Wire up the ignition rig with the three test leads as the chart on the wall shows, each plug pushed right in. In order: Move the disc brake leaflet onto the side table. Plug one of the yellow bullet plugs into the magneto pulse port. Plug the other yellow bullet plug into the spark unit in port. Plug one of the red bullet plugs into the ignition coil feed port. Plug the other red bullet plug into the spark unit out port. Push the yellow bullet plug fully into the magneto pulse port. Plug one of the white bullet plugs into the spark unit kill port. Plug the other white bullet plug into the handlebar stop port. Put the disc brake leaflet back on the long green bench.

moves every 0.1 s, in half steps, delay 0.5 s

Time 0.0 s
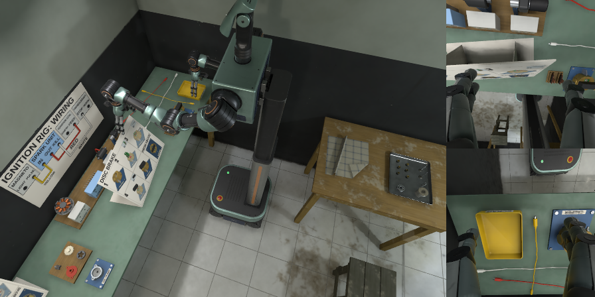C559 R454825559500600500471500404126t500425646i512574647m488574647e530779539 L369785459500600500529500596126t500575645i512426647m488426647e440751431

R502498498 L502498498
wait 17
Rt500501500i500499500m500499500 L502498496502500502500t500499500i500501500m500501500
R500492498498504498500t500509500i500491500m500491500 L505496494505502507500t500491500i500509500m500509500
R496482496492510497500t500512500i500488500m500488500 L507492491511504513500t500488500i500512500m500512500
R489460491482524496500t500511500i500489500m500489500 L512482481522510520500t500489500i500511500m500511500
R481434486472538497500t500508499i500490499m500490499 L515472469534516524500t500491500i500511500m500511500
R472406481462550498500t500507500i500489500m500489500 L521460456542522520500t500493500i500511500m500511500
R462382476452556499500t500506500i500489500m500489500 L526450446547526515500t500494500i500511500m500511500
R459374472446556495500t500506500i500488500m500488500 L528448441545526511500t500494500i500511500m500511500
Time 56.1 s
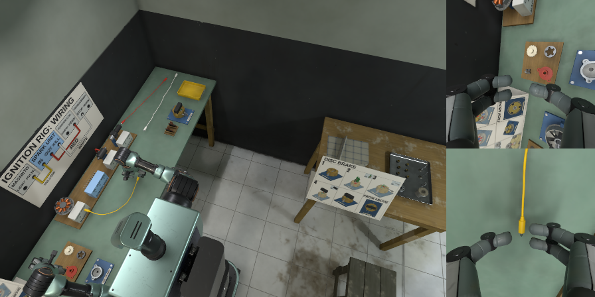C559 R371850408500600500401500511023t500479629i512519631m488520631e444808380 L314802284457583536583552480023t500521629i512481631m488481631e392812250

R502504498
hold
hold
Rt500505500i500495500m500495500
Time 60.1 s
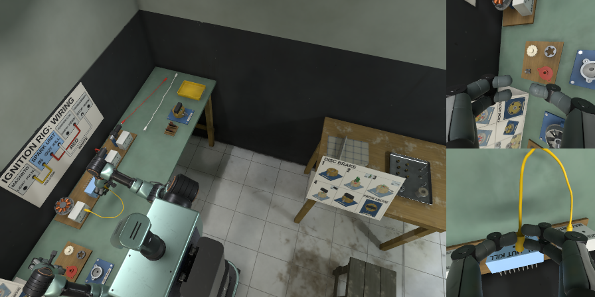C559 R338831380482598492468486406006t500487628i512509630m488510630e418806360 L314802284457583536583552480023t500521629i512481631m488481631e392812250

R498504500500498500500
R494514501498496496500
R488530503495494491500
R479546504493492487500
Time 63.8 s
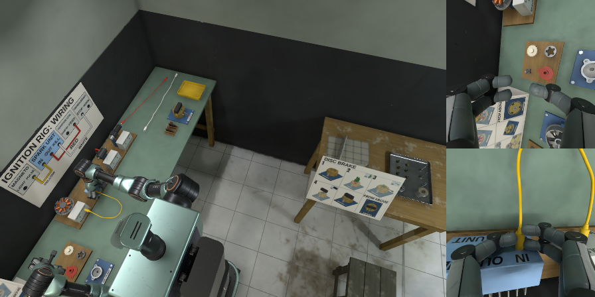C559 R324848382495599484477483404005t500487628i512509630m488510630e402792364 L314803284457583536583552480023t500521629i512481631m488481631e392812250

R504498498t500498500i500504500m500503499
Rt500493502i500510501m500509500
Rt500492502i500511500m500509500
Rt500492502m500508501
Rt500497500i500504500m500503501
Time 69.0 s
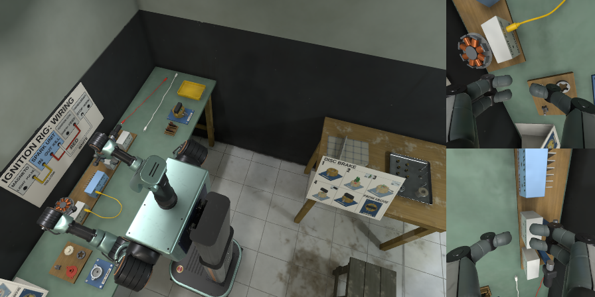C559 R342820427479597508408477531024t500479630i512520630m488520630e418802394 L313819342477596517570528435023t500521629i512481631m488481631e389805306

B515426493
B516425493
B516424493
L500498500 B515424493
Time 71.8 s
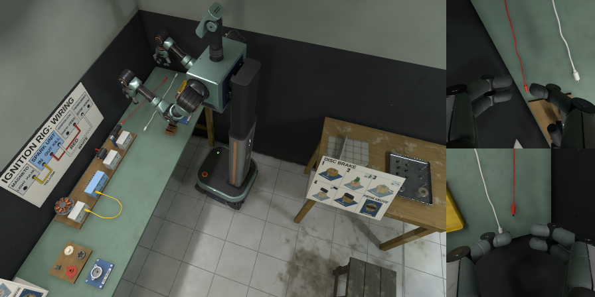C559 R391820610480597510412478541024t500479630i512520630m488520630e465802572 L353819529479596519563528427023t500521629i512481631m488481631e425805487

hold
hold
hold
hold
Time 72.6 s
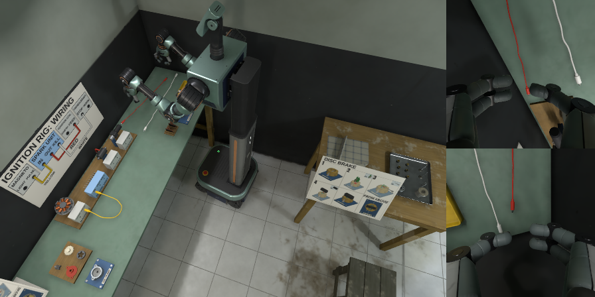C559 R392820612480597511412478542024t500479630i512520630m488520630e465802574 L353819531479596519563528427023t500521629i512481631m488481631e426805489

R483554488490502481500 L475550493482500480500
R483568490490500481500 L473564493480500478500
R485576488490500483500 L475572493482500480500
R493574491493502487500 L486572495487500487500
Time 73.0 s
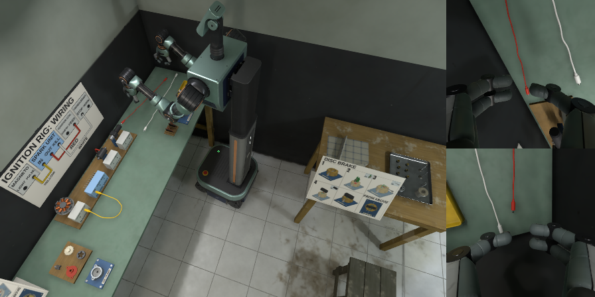C559 R391823611484598509411482542024t500479630i512520630m488520630e464801574 L352822530483597516564523426023t500521629i512481631m488481631e424804488

R496564496497500494500 L494562497493500493500
R502546498498500498500 L500544498
R502528498 L502526498
R502514498 L504514498500500500500
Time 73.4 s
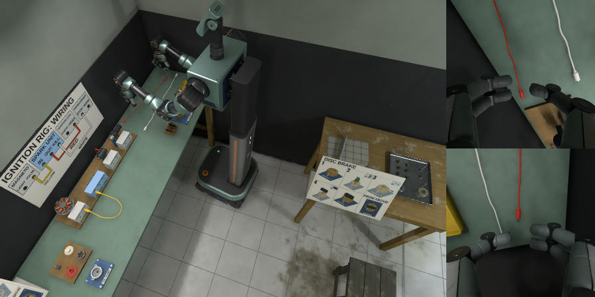C559 R388836609497600502410496543024t500479630i512520630m488520630e461798576 L347834529497600504566505425023t500521629i512481631m488481631e415799489

hold
hold
hold
R504508500 L502498498
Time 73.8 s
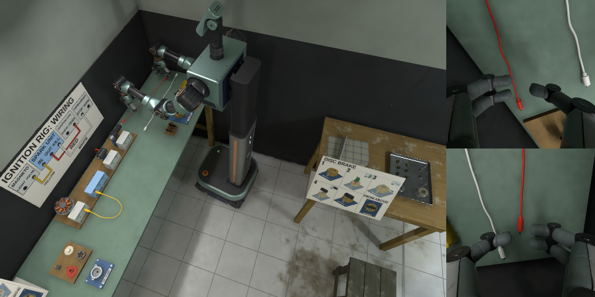C559 R387847608500600500410500544024t500479630i512520630m488520630e460797576 L346844528500600500566500425023t500521629i512481631m488481631e414798488

R504520500
R502534500500500502500
R502542500
R502544500
R502534498
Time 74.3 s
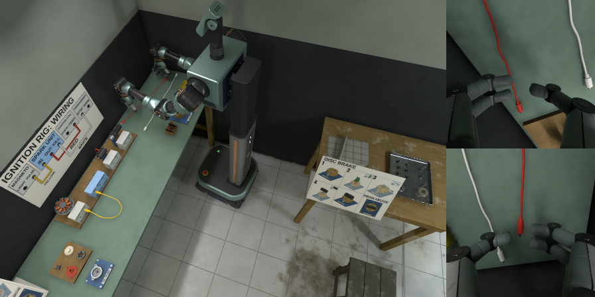C559 R387848608500600500410500544024t500479630i512520630m488520630e460797576 L346845528500600500566500425023t500521629i512481631m488481631e414798488

R500520498
R502508498
hold
hold
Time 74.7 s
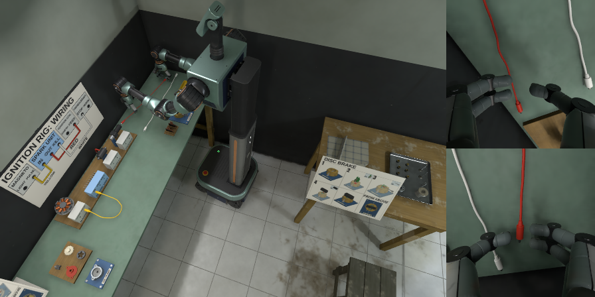C559 R387855608500600500410500544024t500479630i512520630m488520630e461798577 L346845528500600500566500425023t500521629i512481631m488481631e414798488

hold
Rt500505500i500496500m500496500
R502500498t500506500m500495500
Ri500495500
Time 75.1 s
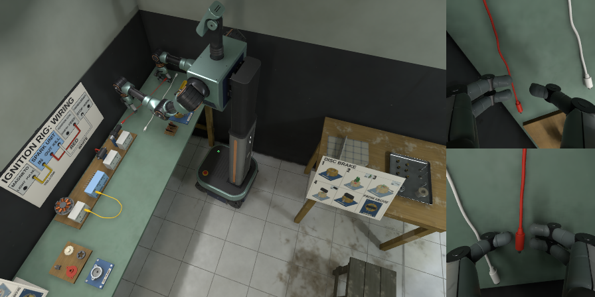C559 R387860608500600500410500544024t500479630i512520630m488520630e461798577 L346845528500600500566500425023t500521629i512481631m488481631e414798488

Rt500503500i500495500m500495500
Rt500502500i500495500m500495500
Rt500502500i500495500m500495500
Rt500503500i500495500m500495500
Rt500498500i500495500m500501500
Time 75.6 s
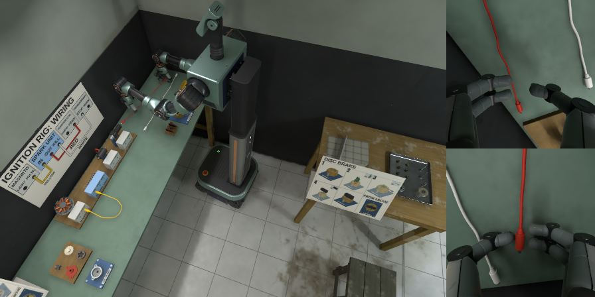C559 R387860608499600500410499544016t500483629i512517630m488516630e461798577 L346845528500600500566500425023t500521629i512481631m488481631e414798488

Rt500501499i500499499m500499499
Rt500507496i500495497m500494497
Rt500511494i500493495m500490495
Rt500512493i500492495m500490495
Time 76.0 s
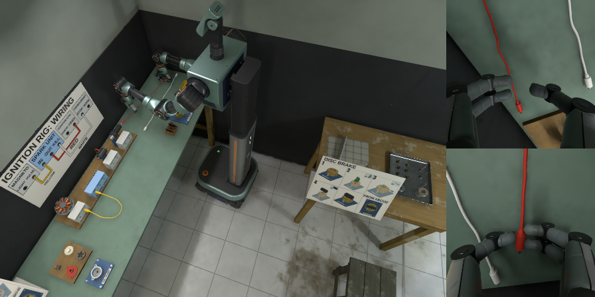C559 R387860608499600500410499544009t500486630i512512630m488512631e461798577 L346845528500600500566500425023t500521629i512481631m488481631e414798488

Rt500511494i500492496
hold
hold
Ri500492496
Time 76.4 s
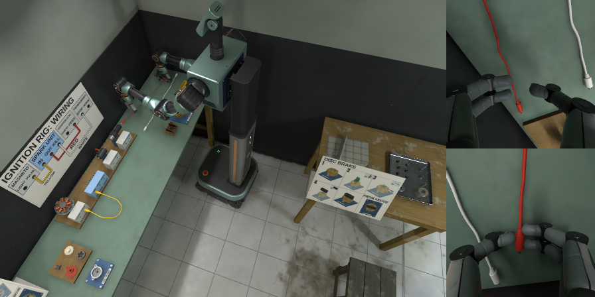C559 R387860608499600500410499544007t500486629i512510630m488511630e461798577 L346845528500600500566500425023t500521629i512481631m488481631e414798488

hold
hold
hold
R502492500
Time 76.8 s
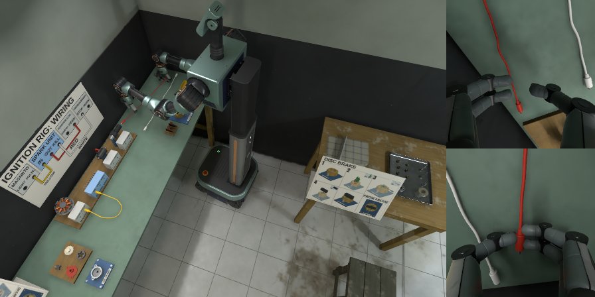C559 R387860608499600500410499544006t500487629i512509630m488510630e461798577 L346845528500600500566500425023t500521629i512481631m488481631e414798488

R504484498
R510468497500502500500
R519456494500504500500
R529444493500506502500
R539436490500508504500
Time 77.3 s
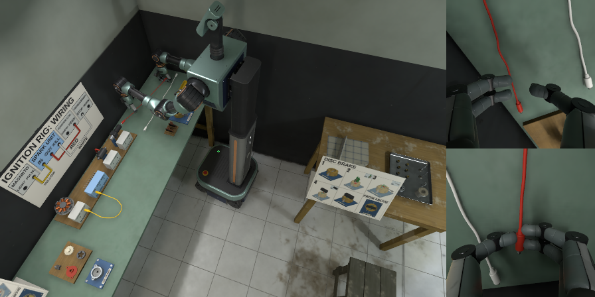C559 R387860608499600500410499544006t500487629i512509630m488510630e461798577 L346845528500600500566500425023t500521629i512481631m488481631e414798488

R550438485501512508500
R562444480501512514500
R573452475502512520500
R577454472502514524500
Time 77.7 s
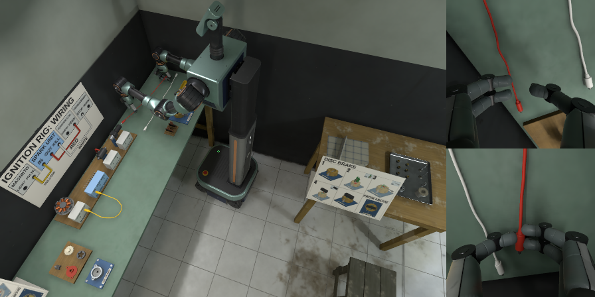C559 R391851608499600500411499546006t500487629i512509630m488510630e464801575 L346845528500600500566500425023t500521629i512481631m488481631e414798488

R579456470502516524500
R577458472502514524500
R573460473502512522500
R567464475500512522500
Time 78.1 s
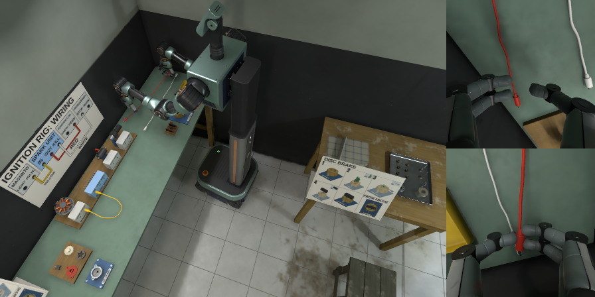C559 R400841605491600501415491552006t500487629i512509630m488510630e475810569 L346845528500600500566500425023t500521629i512481631m488481631e414798488

R552472481500510516500
R536482485501506510500
R517490494
R504496496500502502500
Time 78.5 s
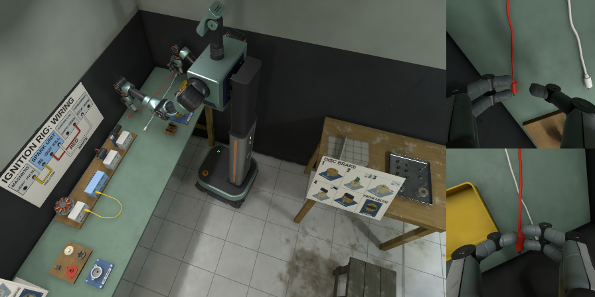C559 R416832599472596505424475560006t500487629i512509630m488510630e492817560 L346845528500600500566500425023t500521629i512481631m488481631e414798488

R500498500
hold
hold
hold
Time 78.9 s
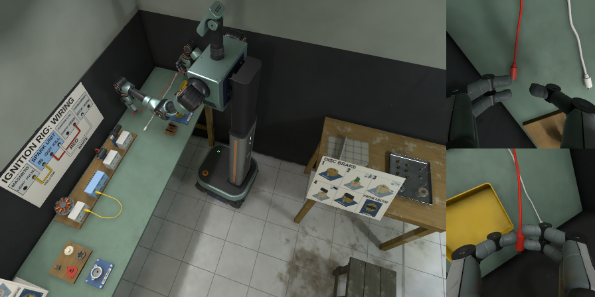C559 R425826595463592507431467564006t500487629i512509630m488510630e502819556 L346845528500600500566500425023t500521629i512481631m488481631e414798488

hold
hold
hold
hold
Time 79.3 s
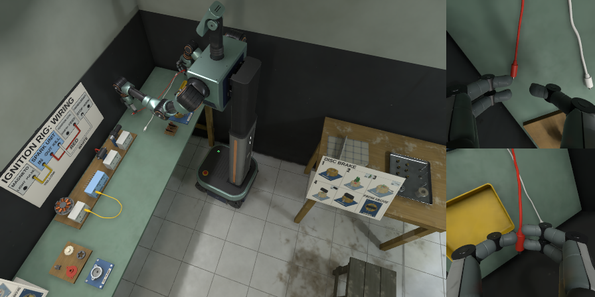C559 R425826595462592507432467565006t500487629i512509630m488510630e502819556 L346845528500600500566500425023t500521629i512481631m488481631e414798488

hold
hold
hold
hold
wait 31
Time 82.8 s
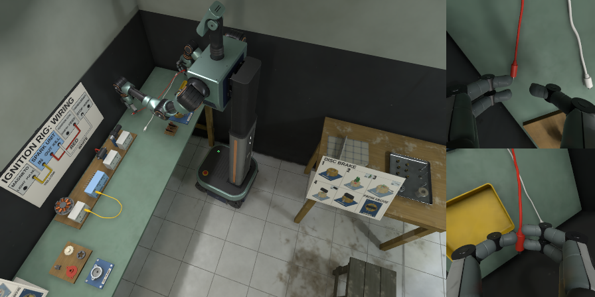C559 R425826595462592507432467565006t500487629i512509630m488510630e502819556 L346845528500600500566500425023t500521629i512481631m488481631e414798488

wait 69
L501510506500508500500
L503522512500516500500
L502538518500524500500
L502548520500526502500
L503552514500518502500
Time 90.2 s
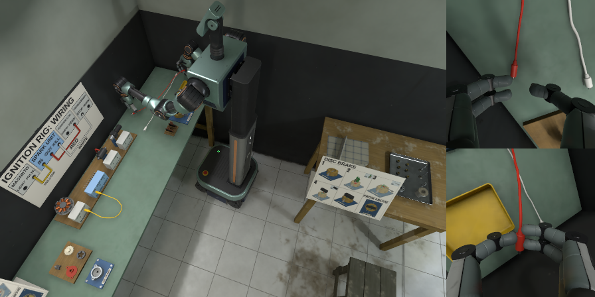C559 R425826595462592507432467565006t500487629i512509630m488510630e502819556 L346845528500600500565500424023t500521629i512481631m488481631e414798488

L501546506502510500500
L500528500
L502512498
L502504498
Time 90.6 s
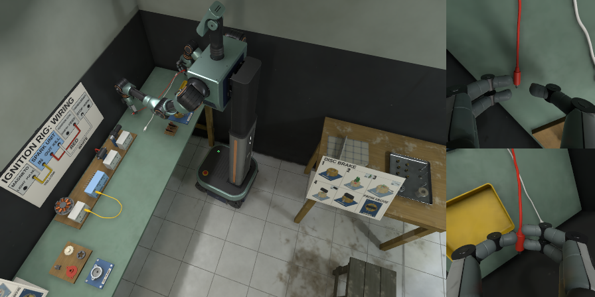C559 R425826595462592507432467565006t500487629i512509630m488510630e502819556 L346853532500600500554500416023t500521629i512481631m488481631e414797490

hold
hold
hold
hold
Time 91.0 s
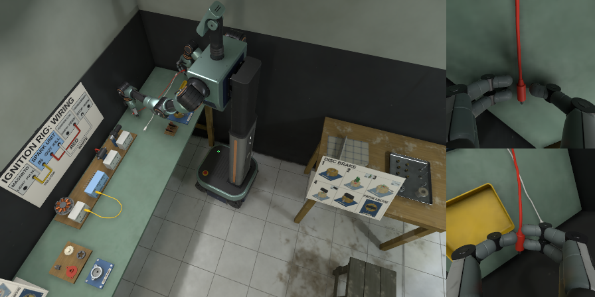C559 R425826595462592507432467565006t500487629i512509630m488510630e502819556 L346860533500600500550500413023t500521629i512481630m488481630e413796490

hold
Lt500500501
hold
Li500499501
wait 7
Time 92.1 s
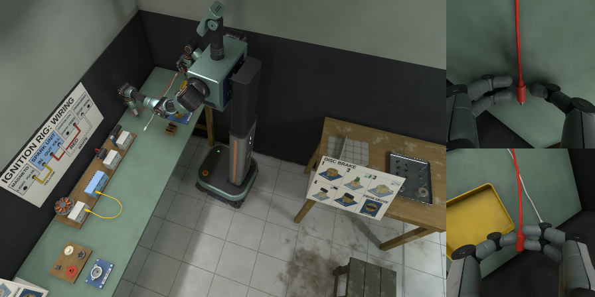C559 R425826595462592507432467565006t500487629i512509630m488510630e502819556 L346860533500600500550500413023t500521629i512480630m488481630e413796490

hold
hold
hold
Li500499500
hold
hold
hold
hold
Li500501500
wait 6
Li500499500
hold
Lt500497500i500503500m500503500
Lt500495500i500505500m500505500
hold
Lt500496500i500505500m500505500
L504500498t500497500i500505500m500505500
Li500505500
Lt500497500i500505500m500505500
Lt500501500i500500501m500500501
Lt500497498i500502499m500502499
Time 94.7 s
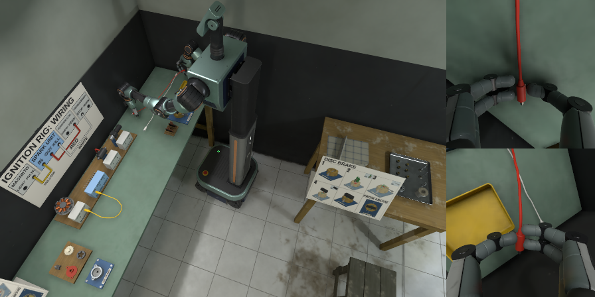C559 R425826595462592507432467565006t500487629i512509630m488510630e502819556 L346860533500600500550500413014t500516629i512485630m488485630e413796490

Lt500493495i500505496m500505496
Lt500489493i500508495m500508495
Lt500489494i500509495m500509495
Lt500490495i500508496m500509496
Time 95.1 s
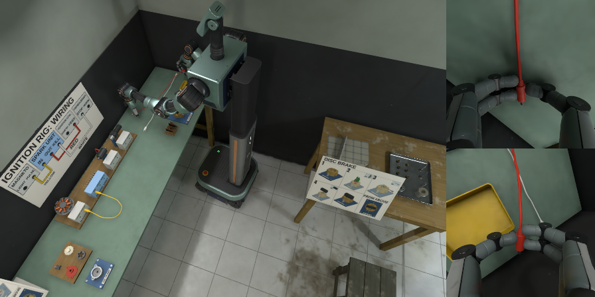C559 R425826595462592507432467565006t500487629i512509630m488510630e502819556 L346860533500600500550500413009t500515629i512489631m488489631e413796490

hold
Li500508496
hold
L502496498
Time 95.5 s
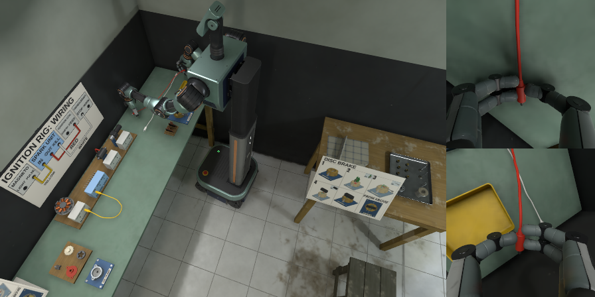C559 R425826595462592507432467565006t500487629i512509630m488510630e502819556 L346860533500600500550500413006t500513628i512490629m488489629e414796490

L502490498
R500500498 L502480500
R498508496 L506456503
R495516493 L510432505
R491522489498496502500 L512410505500502502500
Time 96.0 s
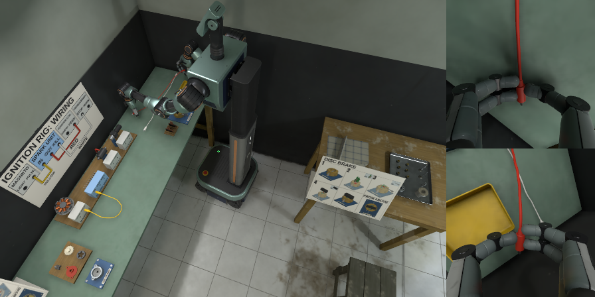C559 R425826595462592507432467565006t500487629i512509630m488510630e502819556 L346860533500600500550500413006t500513628i512490629m488489630e414796490

R485526486495492506500 L514398503498504502500
R477516488499476508500 L511406493495512506500
R465500486507458511500 L506422481493524509500
R455480485517440514500 L504446464491534513500
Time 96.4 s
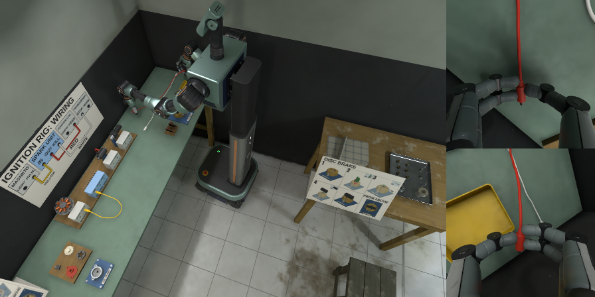C559 R424828595462592507432467565006t500487629i512509630m488510630e502819554 L347852533500600501550501413006t500513628i512490629m488489630e415797491

R447470483522428516500 L499458454490540515500
R447466485525426515500 L497466449490542517500
R445466484527424515500 L497466447490542519500
R445466484529422515500 L499466448490544519500
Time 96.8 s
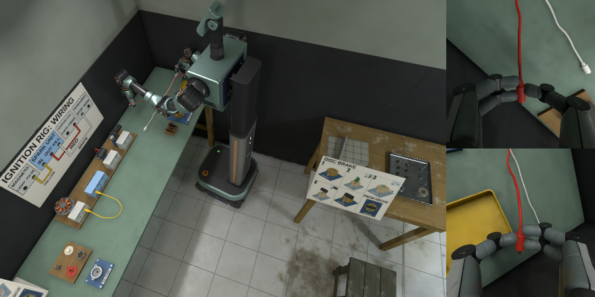C559 R419832592457590501423463553006t500487629i512509630m488510630e502819555 L349833532495600498542500409006t500513628i512490629m488489630e417797493

R445466484529422515500 L497466449490544517500
R445464486527422513500 L497466449488544517500
R445464486525422513500 L497468449488542519500
R449466487525426513500 L499470452490540517500
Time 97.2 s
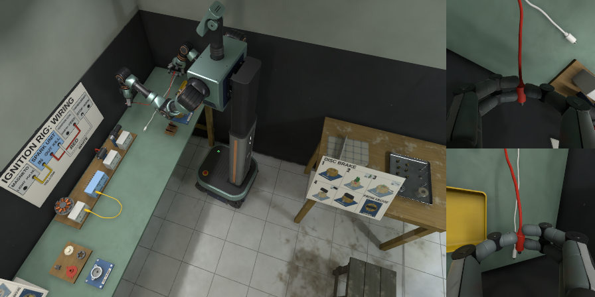C559 R408825589450586491413450501006t500487629i512509630m488510630e494817558 L348825522482598495513498401006t500513628i512490629m488489630e421802490

R451468487525432511500 L498470456492538515500
R461474488521444508500 L500474464493532513500
R475482489516462506500 L501482474495522510500
R490490495508482503500 L501490486
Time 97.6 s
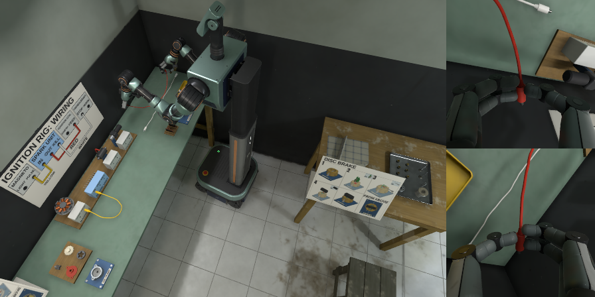C559 R396818586450584479434448446006t500487629i512509630m488510630e482813564 L346818512468595496482490402006t500513628i512490629m488490630e425807484

hold
R502498500500500500500
hold
hold
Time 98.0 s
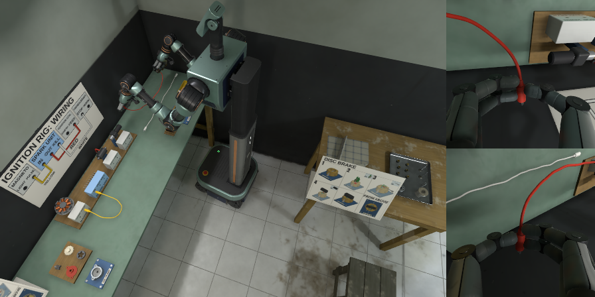C559 R387813583455585473467456417006t500487629i512509630m488510630e471807567 L346813504458591501461483409006t500513628i512490629m488490630e426810476

B499504501
B496511502
R502498498 B493520503
R501496492502500500500 L501498492 B491529505
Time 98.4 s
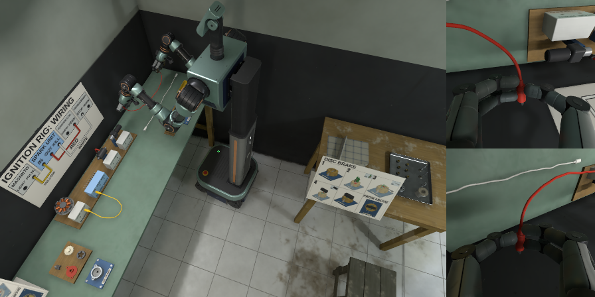C559 R387813583456585472467456417006t500487629i512509630m488510630e471807566 L346813504458591500461483409006t500513628i512490629m488490630e425810475

R501496490 B488538507
B485546509
B483551510
B481557511
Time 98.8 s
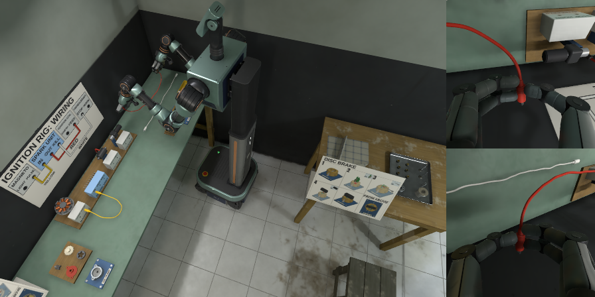C559 R386813579456585472467455417006t500487629i512509630m488510630e470807562 L345813500458591500462482409006t500513628i512490629m488490630e425810471

B480561511
B478566512
B478568513
B477569513
